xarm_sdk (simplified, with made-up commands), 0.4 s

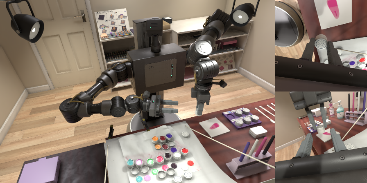R 478 -63 101, 45 89 0, 89 -45 -2, 44. L 520 38 89, 0 0 -100, 90 -43 0, 30. Base. Camera 1029 -355 623, -81 17 -57, 26 96 -8
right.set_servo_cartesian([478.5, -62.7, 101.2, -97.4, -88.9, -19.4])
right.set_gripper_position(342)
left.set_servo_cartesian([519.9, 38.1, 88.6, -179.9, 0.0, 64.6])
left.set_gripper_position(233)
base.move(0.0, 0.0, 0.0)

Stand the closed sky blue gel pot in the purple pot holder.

right.set_servo_cartesian([478.6, -62.9, 101.0, -95.8, -88.9, -21.0])
left.set_servo_cartesian([528.6, 103.0, 84.6, -179.8, -0.3, 115.3])
left.set_gripper_position(8)
